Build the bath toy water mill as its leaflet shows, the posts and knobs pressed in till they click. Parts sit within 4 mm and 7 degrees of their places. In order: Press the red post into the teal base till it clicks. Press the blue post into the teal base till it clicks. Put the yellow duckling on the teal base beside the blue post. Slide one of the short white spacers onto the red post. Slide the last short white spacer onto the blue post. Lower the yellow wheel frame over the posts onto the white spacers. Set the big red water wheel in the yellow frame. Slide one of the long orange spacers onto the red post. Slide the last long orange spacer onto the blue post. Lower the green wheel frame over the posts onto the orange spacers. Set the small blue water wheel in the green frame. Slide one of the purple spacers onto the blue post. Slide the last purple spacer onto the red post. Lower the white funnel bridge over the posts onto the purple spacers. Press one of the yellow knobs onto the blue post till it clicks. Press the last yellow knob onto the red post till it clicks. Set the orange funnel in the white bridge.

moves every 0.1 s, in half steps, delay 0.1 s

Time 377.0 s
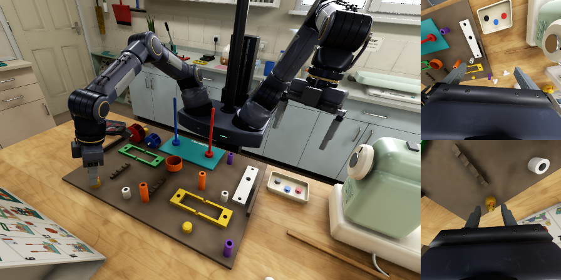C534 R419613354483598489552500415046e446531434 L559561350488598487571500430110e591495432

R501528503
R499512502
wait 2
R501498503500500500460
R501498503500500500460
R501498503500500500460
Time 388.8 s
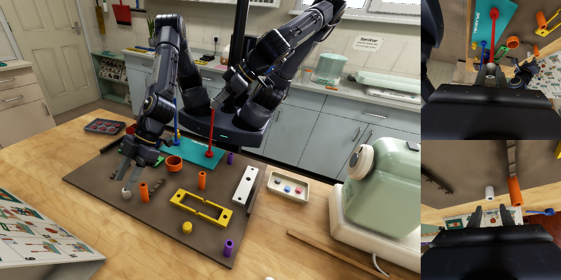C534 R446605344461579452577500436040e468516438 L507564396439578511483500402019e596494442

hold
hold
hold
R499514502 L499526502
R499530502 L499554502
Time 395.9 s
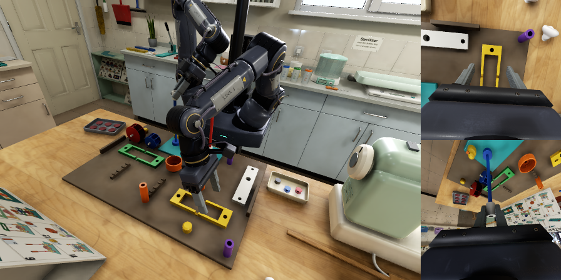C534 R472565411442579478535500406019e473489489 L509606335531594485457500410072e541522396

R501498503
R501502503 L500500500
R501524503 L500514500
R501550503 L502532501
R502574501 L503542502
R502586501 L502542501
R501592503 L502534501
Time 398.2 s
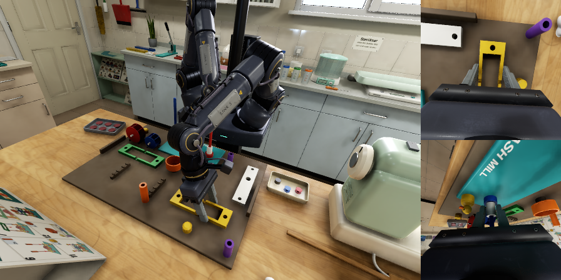C534 R472610411442579478535500406033e492498464 L509618334531594485457500410053e539527394

L499498502500500500490
L499498502500500500490
hold
hold
L501498503
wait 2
R524488510
R549476519
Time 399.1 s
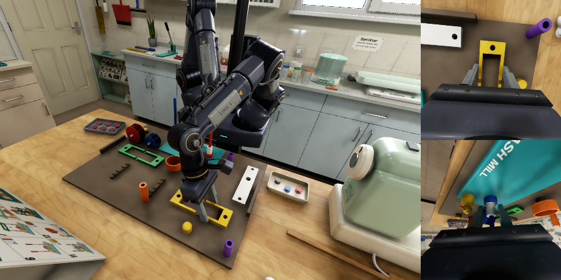C534 R472610411442579478535500406033e492498464 L509618334531594486457500410053e539527394

R568466528501502498500
R566460534502504497519 L501494503
R536456537504510490500 L499470502
R498454537503516483500 L499440502
R470450538505522477500 L499412506
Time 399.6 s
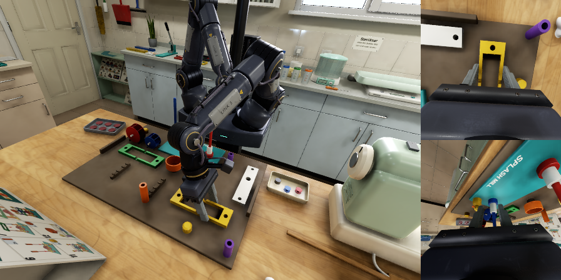C534 R486600419445582482530500405045e488493475 L509614334531594485457500410053e540525395

R456446541507526474500 L499394513
R453446542506526471500 L495392535
R454446540503526472500 L490404557
R451446533503528472500 L488420580
R448450524502528471500 L486434595
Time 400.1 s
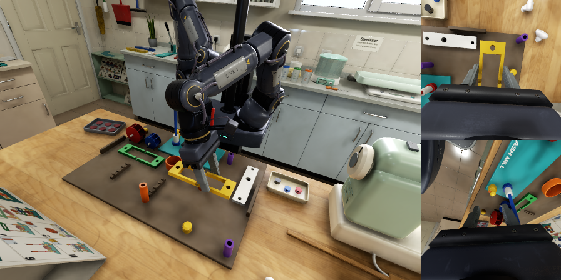C534 R475587429465594496508499400052e465490493 L507589342531594485457500410053e545512405

R441456508499528471500 L484442601
R436462498498526473500 L483444603
R429468482498526473500 L484444601
R426472471496526472500 L484444601
R424476463495528474500 L484444601
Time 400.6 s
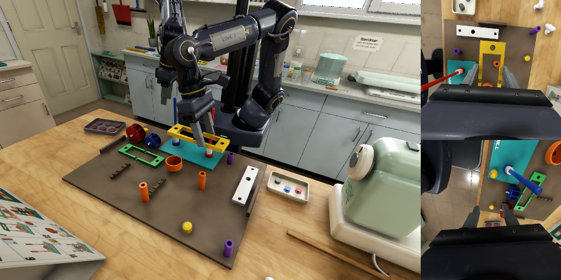C534 R460577429488599501486500401052e457491501 L503575366531594485457499410053e549502416

R421476460492528474500 L485444604
R423482461490526475500 L486446602
R431492464490522478500 L485450597
R445522471492518483500 L486462583
R463554480493514489500 L490478565
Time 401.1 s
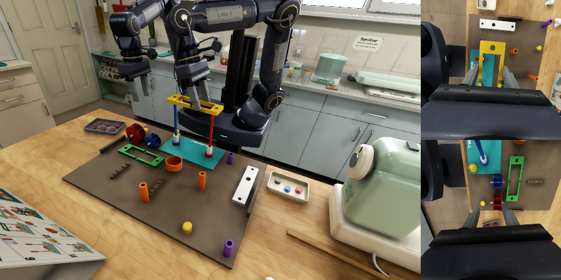C534 R440572419512599495463500407052e455492494 L499561391531594485457500410053e553496427

R482582491 L497504538
R495592497498502499500 L500522519
R502576501 L501520506
R503552502
R503524502
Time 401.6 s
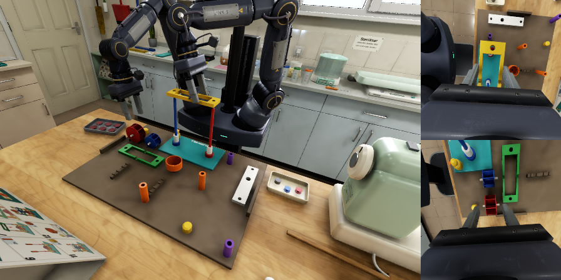C534 R434592416517598492458500409052e453495482 L497562401531594485457500410053e553495430

hold
hold
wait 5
L504500500
hold
hold
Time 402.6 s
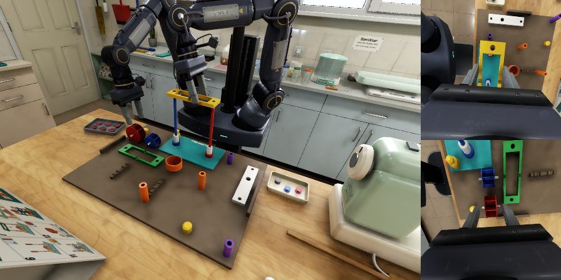C534 R434595416517598492458500409052e453495481 L497562401531594485457500410053e554495430

hold
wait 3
L501508503500502500500
L501518503
L501520503
L503516502
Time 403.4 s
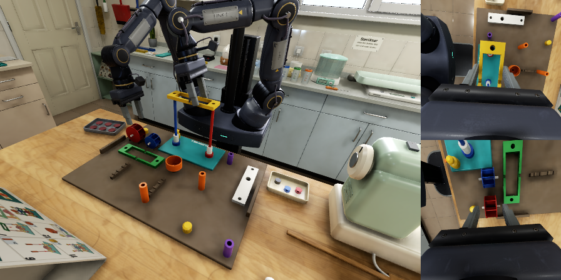C534 R434595416517598492458500409052e453495481 L497565401531594485457500410053e553495430

L503510502
hold
hold
hold
R503514502 L502520501
R503532502 L502542501
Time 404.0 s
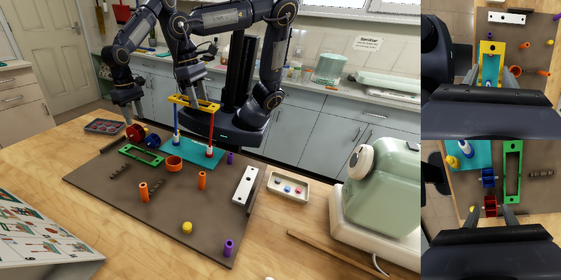C534 R434595416517598492458500409052e453495481 L497567401531594485457500410053e553495430

R503542502 L502564501
R502540501 L501572503
R503534502 L501580503
R503524502 L502580501
R502510501 L502578501
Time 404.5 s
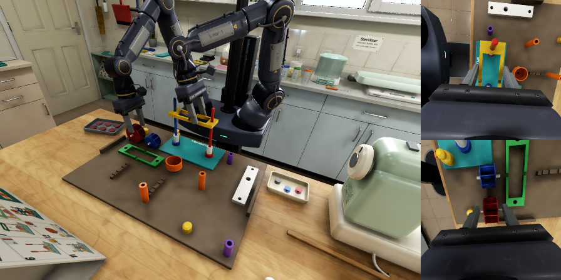C534 R435605416517598492458500409052e451497475 L497585401531594485457500410053e547498426

L502576501
R502498501 L502566501
L502550501
L503532502
L503520502
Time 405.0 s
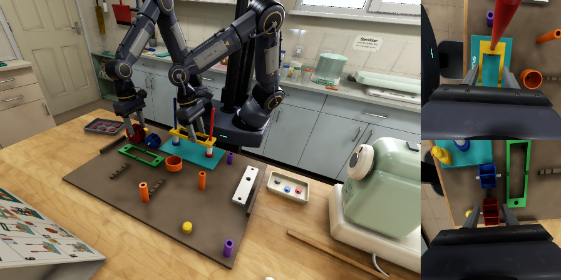C534 R435606416517598492458500409052e451497475 L497602401531594485457500410053e541502423

hold
L502502501
hold
R502498501500500500460 L502498501500500500513
R502498501500500500460
R502500501500500500460
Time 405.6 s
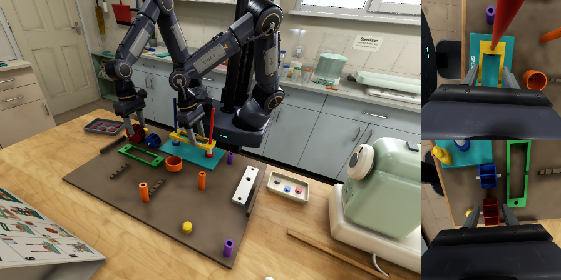C534 R435606416517598492458500409052e451497475 L497604401531594485457500410053e540502423

R502500501500500500460
R502498501500500500466
hold
hold
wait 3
L502474501
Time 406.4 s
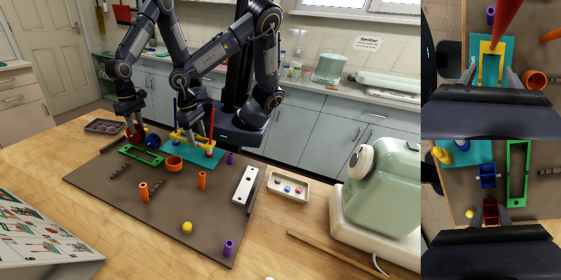C534 R435606416517598492458500409033e451497475 L497604401531594485457500410066e540502423

R502494501 L500448500501500503473
R503474502 L492430495504498509500
R507448500 L484430488507496516500
R522424495 L477452481511494523500
R539410491 L470476477514492530500
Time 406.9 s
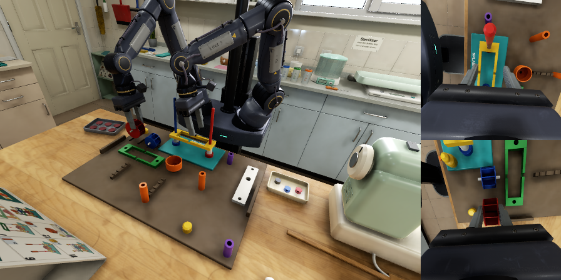C534 R436599416517598491457500409033e452496478 L494590399523597489458500409049e548499424

R551404489 L466488472514490535500
R557406488 L466492472514490535500
R558410489 L470494472512492533500
R560408487 L473496467511492535500
R560408487 L483498463511492535500
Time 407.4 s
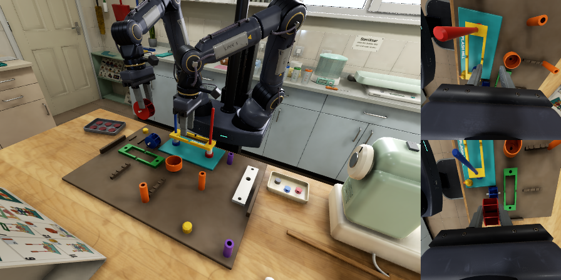C534 R449574413517598492457500410033e456492490 L486588391494600502466500406039e555499419

R560410487 L493502458511492535500
R565418486 L508506453511492535500
R574428483 L521512447511490535500
R588442479 L532518440511490535500
R598458478 L538520434508492536500
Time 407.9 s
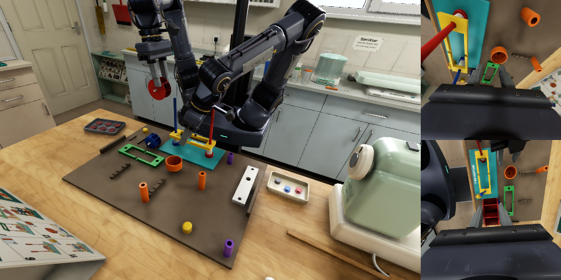C534 R469552408517598492457500410033e460491491 L487590377460591511475500403039e570503410

R603476479 L545520431508492536500e557528465
R603496479 L546518434508492536500
R587526481 L541518438508492533500
R565552486 L536516445505492529500
R534578495 L523510463503494521500
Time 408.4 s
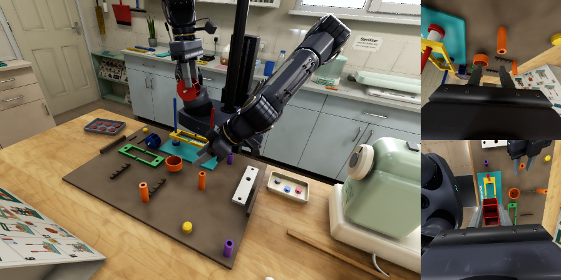C534 R491553403517598492457500410033e466491486 L498595361436576512481500402039e582510403

R513598501e514502481 L515506479500496514500
R501604503 L505500492
R499606502
R498600503
R498594503 L501500503
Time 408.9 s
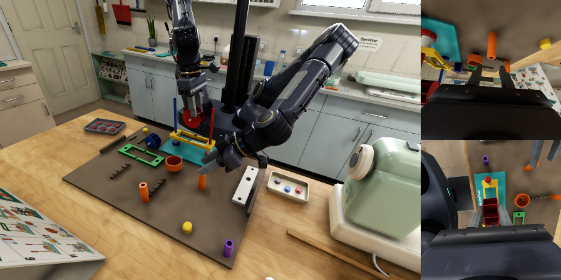C534 R494582402517598492458500409033e470492478 L501596357429570511483499401039e588514399

R500570504
R499544502
R499520502
hold
hold
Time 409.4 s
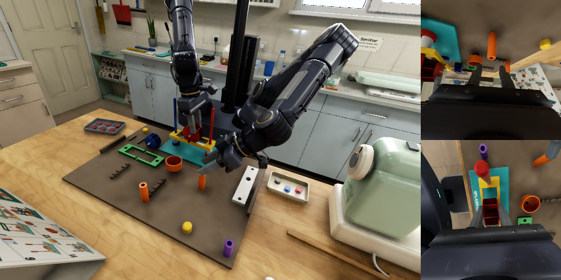C534 R494593402517598492457500409033e472493473 L501596357429570511483499401039e588514399

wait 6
R498498503 L498498503
hold
R498500503 L498498503
hold
hold
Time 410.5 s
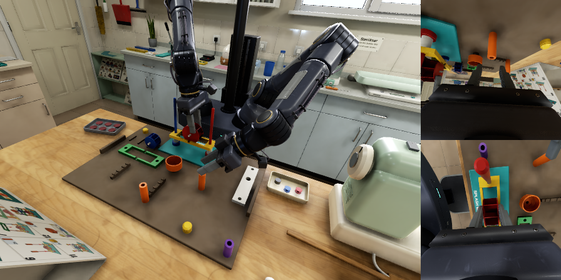C534 R494593402517598492457500409033e471493473 L500596357429570511483499401039e588514399

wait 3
R501510503
R499520502
R499522502
R499516502
R501512503
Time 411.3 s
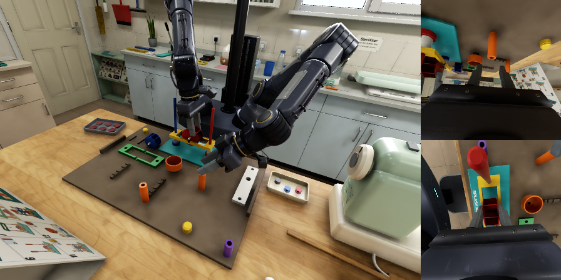C534 R493596402517598492458500409033e472494471 L500596357429570511483499401039e588514399

R501510503
R500506504
hold
hold
hold
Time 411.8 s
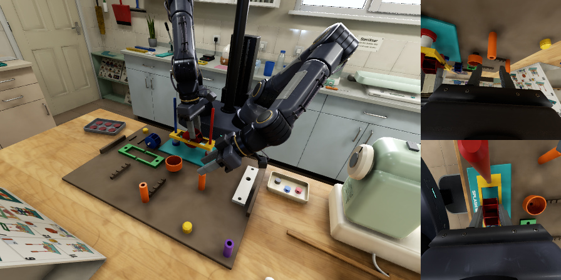C534 R494599403517598492458500409033e472494470 L500596357429570511483499401039e588514399

R500502500 L499516502502500501500
R500506500 L498532503
L499542502
L499542502
L499532502
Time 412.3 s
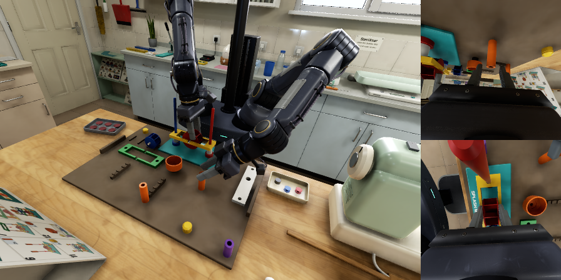C534 R494600402517598492457500409033e472495469 L500603357429569512483500401039e588518396

L498522503
L501510503
hold
hold
R498498503500500500513 L498498503498500499461
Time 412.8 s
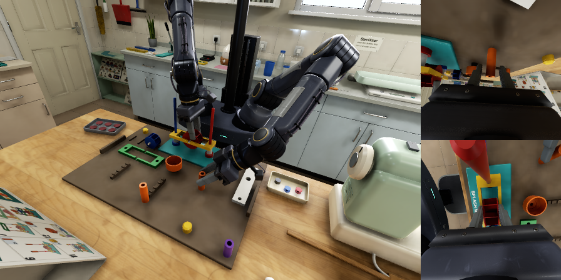C534 R494600402517598492458500409033e472495469 L500608357429569512483500401039e588520394

hold
hold
R501500503
hold
hold
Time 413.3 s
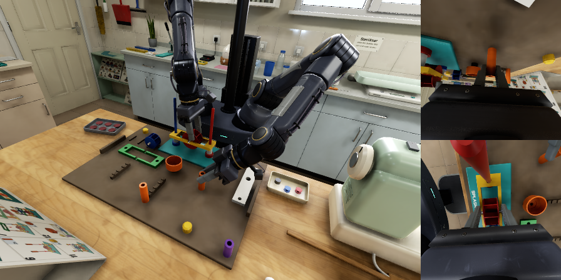C534 R494600403517598492458500409046e472495469 L500608357429570511483499401019e588520394

hold
hold
hold
hold
hold
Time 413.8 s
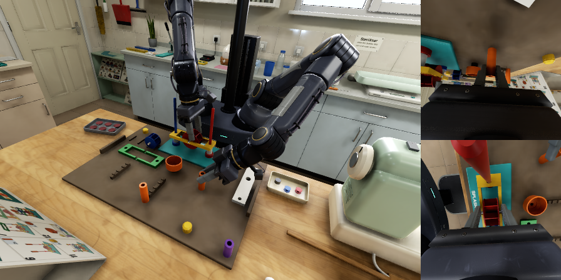C534 R494600403517598492458500409046e472495469 L500608357429570511483499401019e588520394

hold
hold
R498470499 L501470506
R496442495499502497493 L502440513
R488434481497504493500 L503418533
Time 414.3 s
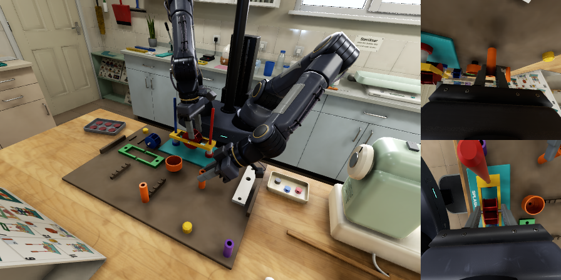C534 R493596402517598492457500410046e472494470 L500604357429569511484499401019e588519395

R478444460495506490500 L507408554
R464472433491508485500 L509404565
R453500412488510481500 L509404569
R446516401488512478500 L509406569
R446518401486512477500 L509408569
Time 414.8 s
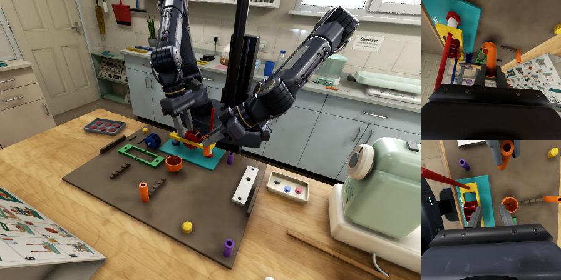C534 R485588386529594484451500413039e467496467 L502580371429570511484499401019e592504413

R445520400484512476500 L510404572
R446520398483512478500 L510404572
R446518398483512478500 L509406569
R447518399483512478500 L509414565
R450516406484512481500 L507436554
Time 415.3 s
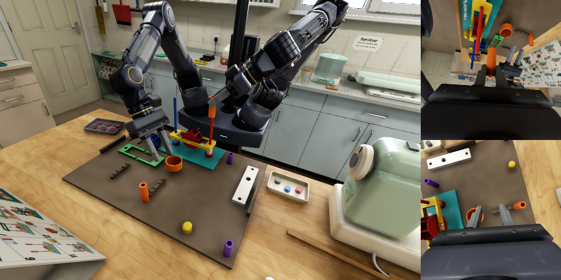C534 R471593359545584469442501418039e456509449 L505556389429570511484499401019e596495438

R454514415484512483500 L505460541
R466510437487510487500 L503492525
R479506461491506492500 L502516513
R491502480 L502516504
hold
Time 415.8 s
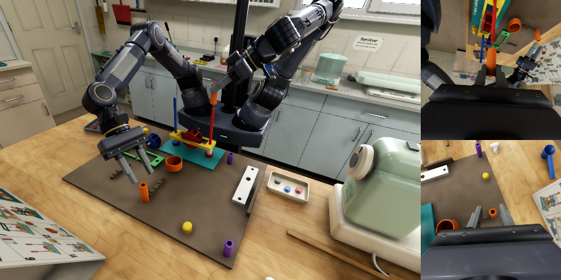C534 R462596342551574457436500423039e448523439 L506552396429570512483499401019e597494448

L502500501
hold
hold
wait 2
L499506502
L499514502
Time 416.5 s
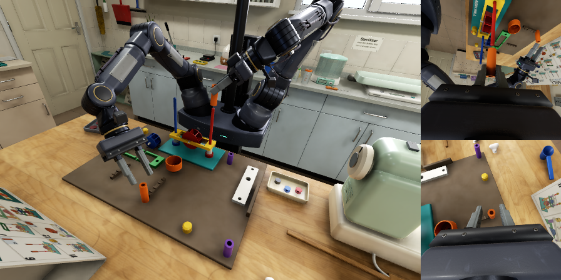C534 R462596341551574457436499423039e448524438 L506552396429570511483499401019e597494448

L501516503
L501512503
L501510503
L501510503
hold
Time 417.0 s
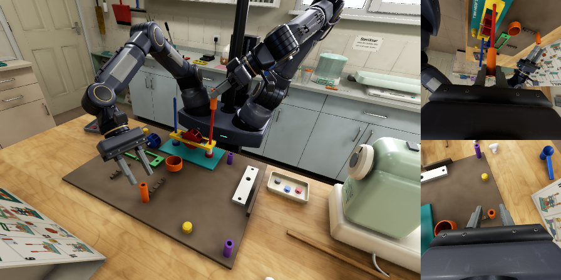C534 R462596341551574457436499423039e448524438 L506556396429570512483499401019e597494447

hold
hold
R501514503 L501524503
R501532503 L499552502
R499544502501500498500 L499576502
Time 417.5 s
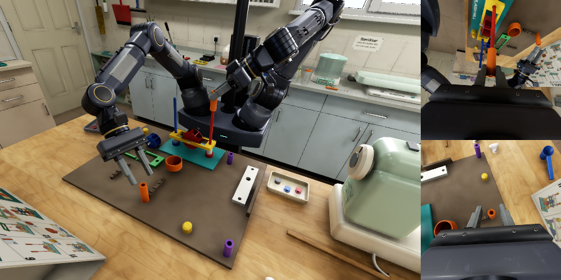C534 R462597341551574457436499423039e447524438 L506558396429570511483499401019e597494446

R499542502 L502584501
R501534503 L501592503
R502522501 L501588503
R501510503 L501578503
L501566503
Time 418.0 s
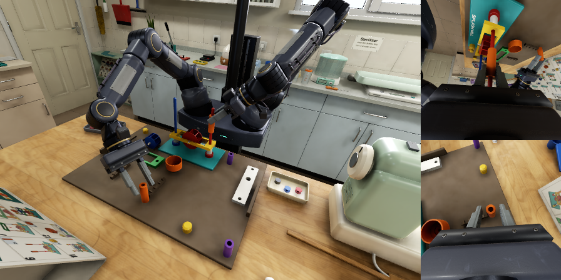C534 R462607341552574457436500423039e446529435 L506582396429569512483500401019e595497431

R501498503 L501544503
L501526503
L501510503
L501502503
R501498503500500500461 L501500503500500500513
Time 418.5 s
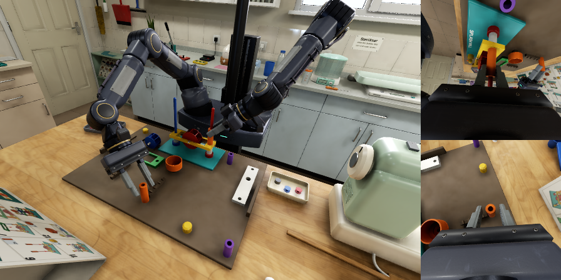C534 R462608341552574457436500423039e446529435 L506591396429569512483499401019e594499425

hold
hold
hold
hold
L499498502
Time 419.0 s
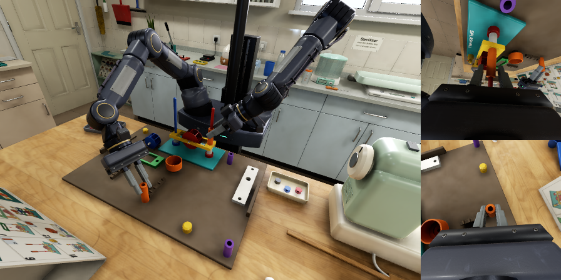C534 R462608341552574457436500423020e446529436 L506591396429569512483499401032e594499425

hold
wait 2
R501472506 L515480498
R502446515 L533460497
R507426542499496502500 L550442491
R513424567500492500500 L561436486
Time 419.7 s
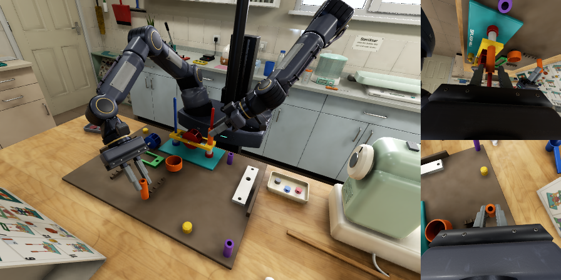C534 R463601343552574457436500423020e446522440 L510586395429569512483499401032e596496434

R515424582500490500500 L565454475
R516426588500490500500 L564478465
R518426589500490500500 L550496465
R518428589501490498500 L531504477
R517426590503490499500 L515504488
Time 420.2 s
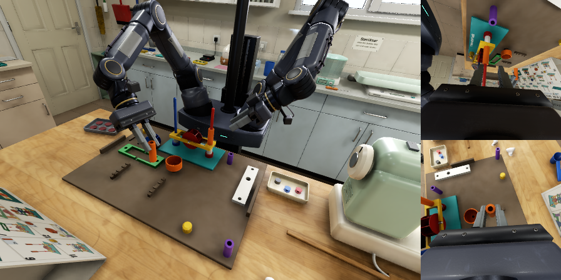C534 R466581365555574461442499418020e447505461 L525578388429569512483499401032e597495439

R517426590503490499500
R517426590500488500500
R517426590500488500500
R516426588500490500500
R517424590501490498500
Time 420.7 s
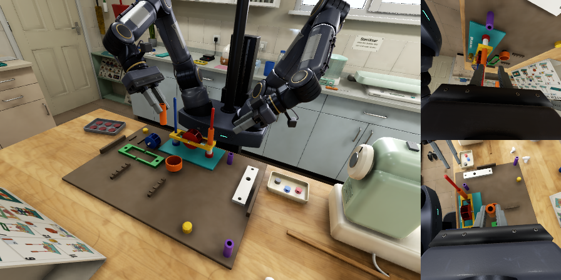C534 R470564386558574466449499414020e449497480 L526579387429569512483500401032e597495439

R517426590503490499500
R517432586503490499500
R515448571500490500500
R510468556500492500500
R506498532
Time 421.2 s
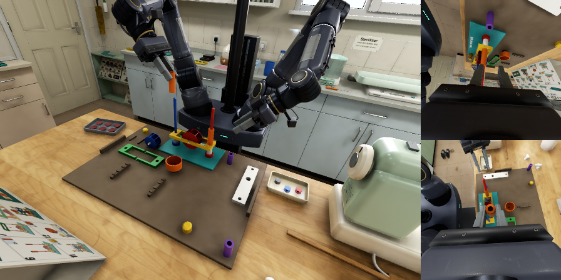C534 R474547407560574471456500410020e451493501 L526579387429569512483499401032e597495439

R504520517
R501520506
hold
hold
R501498503
